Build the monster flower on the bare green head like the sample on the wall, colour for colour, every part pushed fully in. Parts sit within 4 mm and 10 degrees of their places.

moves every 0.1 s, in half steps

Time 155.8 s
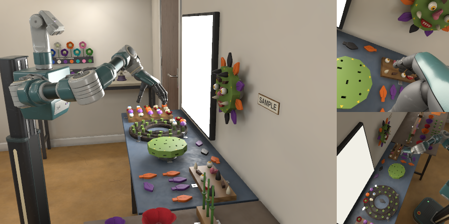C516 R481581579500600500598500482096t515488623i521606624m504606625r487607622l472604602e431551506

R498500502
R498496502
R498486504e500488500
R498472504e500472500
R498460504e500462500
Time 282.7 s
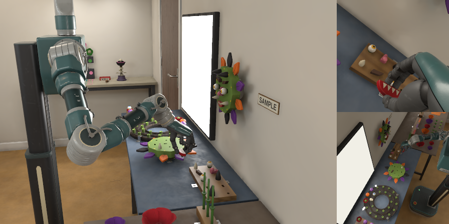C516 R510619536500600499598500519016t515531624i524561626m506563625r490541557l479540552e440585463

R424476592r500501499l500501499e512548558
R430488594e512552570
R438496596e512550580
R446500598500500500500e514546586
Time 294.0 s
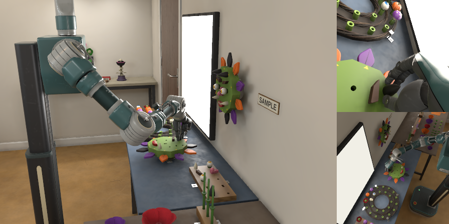C516 R513633604500600500533500595018t515531625i524563626m506564625r490543556l478542551e472588507

Rt500498500i500502500m500503500
Rt500493500i499506500m500506500r500499501l500499501
R496498502t501491500m500506500r500500503l500500503
R496488502t501491500m500503501r500498506l500499504
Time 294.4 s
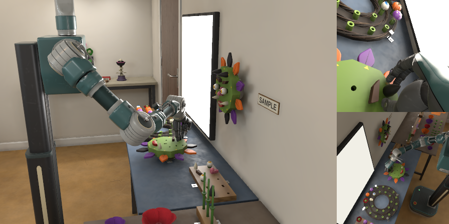C516 R512633604500600500533500595030t515524625i523569626m506570625r490543558l478542553e472588507

R498476500t500496500r500499503l501498506
R500456496500498500500t500501500r500497504
R498442488r500499505l500499502
R500438464500494500500l500500502
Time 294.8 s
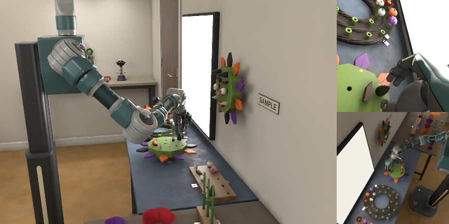C516 R512623602500600500531500595032t515523625i523570626m506570626r490540564l478540558e474585505

R502446438500488500500r500500502
R508462414500484500500r500500501
R514480402500484500500
R522492398500482500500l501499501
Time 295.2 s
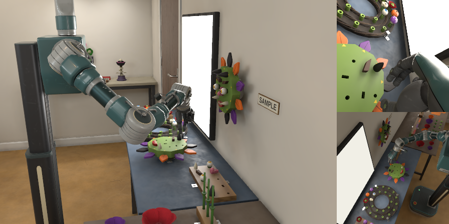C516 R515616583500600500521500598031t515524625i523570626m506570626r490540566l478540559e473579490

R532500400498482500500
R546512404498482500500
R560524406500482500500
R572548406500482500500
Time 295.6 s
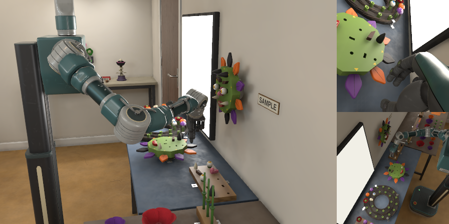C516 R527620562500600500507500600031t515524625i523570626m506570626r490540566l479539560e471574480

R580568410500482500500
R580582420498482500500
R576584432498484498500
R554574450498488498500
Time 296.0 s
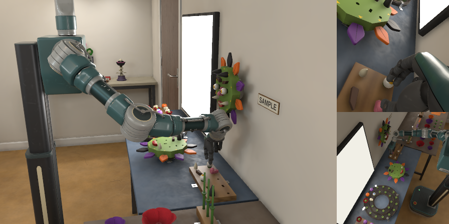C516 R544637545499600500495500600031t515524625i523570626m506570626r490540566l479539560e475575487

R532560468
R514534484498496498500
hold
R498500502500500498500
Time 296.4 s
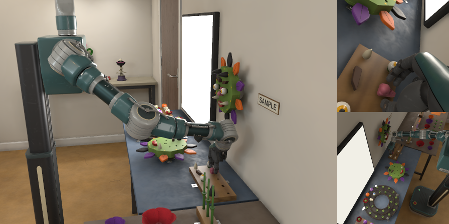C516 R547644542500600500492500600031t515524625i523570626m506570626r490540566l479539560e477576493

R496500502
Rt500503500i500497500m500497500
R496504502t500505500i500494500m500494500
R496510502498502498500t500505500
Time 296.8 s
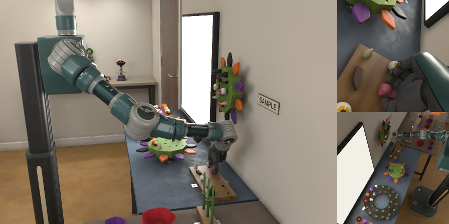C516 R546645542500600500493500600024t515527625i523566626m506566626r490540566l479539560e477576493

R496508500t500505500i500494500m500494500
Rt500505500i500494500m500494500
Ri500494500m500494500
Rt500500499i500499499m500494499
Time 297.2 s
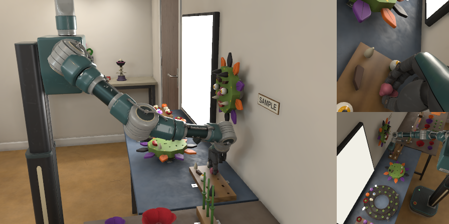C516 R546645542501600499494501600016t515530625i524562626m506560626r490540566l479539560e476577493

Rt500505498i500496498m500497498l500500499
Rt501511497i499494498m500496497r500500497l500500498
R498496500t501517496i499492498m500495497l501500497
R498490502t501515496m500494497r500500497
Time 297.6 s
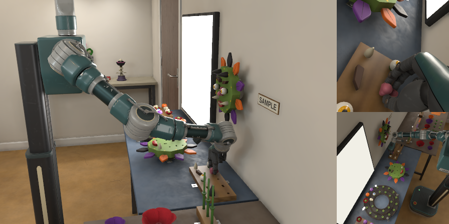C516 R547645542501600499494501600014t515532624i524561626m507560625r490540564l479539558e477577493

R498482502i499491497r500500497l501501497
R496474502r500500497
R486458512i498491497r500500497l500500498
R472444526r500500497l500500498e494488470
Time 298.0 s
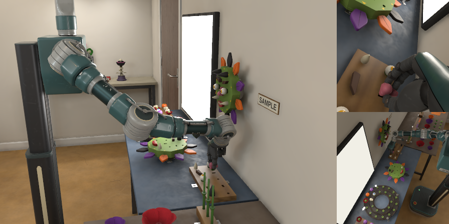C516 R545638543501600499494501600013t515532624i524561626m507559625r490540561l479539555e476576490

R448438550e488490464
R430436570r500501497l500501498e486494468
R414448582500500502500e486504478
R410462588e488508490
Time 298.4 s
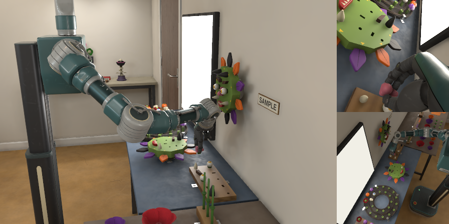C516 R530627558501600499494501600013t515532624i524561626m507559625r490540558l479540553e473574483

R408480592t502514496r500501499l500501499
R410492592
R406500590
R408498590r499501499l500501499
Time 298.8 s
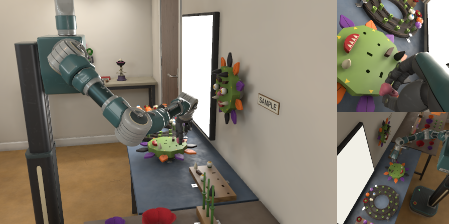C516 R511625578501600499494501600013t515532624i524561626m507559625r490541557l478541552e471578485

R416502584
R426508574
R446514552
R466518532
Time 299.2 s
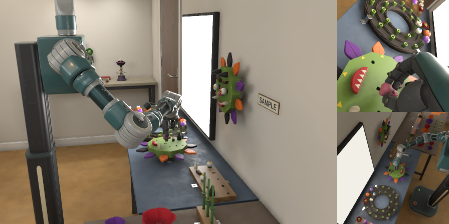C516 R497627591501600499494501600013t515532624i524561626m507559625r490542556l478542551e470584492

R484512514
hold
hold
hold
R500504502500500502500
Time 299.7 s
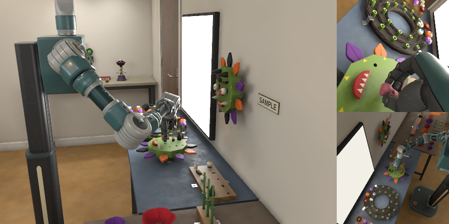C516 R496628592500600499494501600013t515532624i524561626m507559625r490542556l478542551e470585493

R502508504
R500508504
R498506502
R498506500
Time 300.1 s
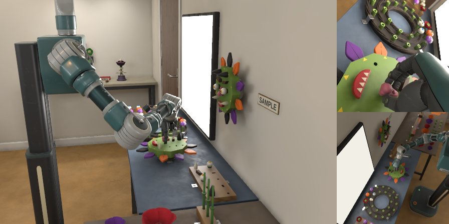C516 R496630592500600499494501600013t515532624i524561626m507559625r490542556l478542551e469585494

R498506500
R498506502
R498508502
R496508502
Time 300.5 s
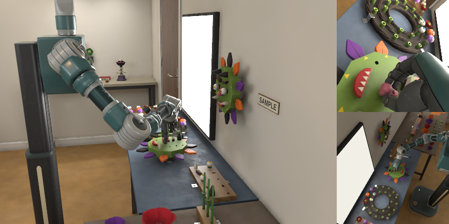C516 R496632592499600499494501600013t515532624i524561626m507559625r490542556l478542551e469586494

R496508502
R498508502
R498508502
hold
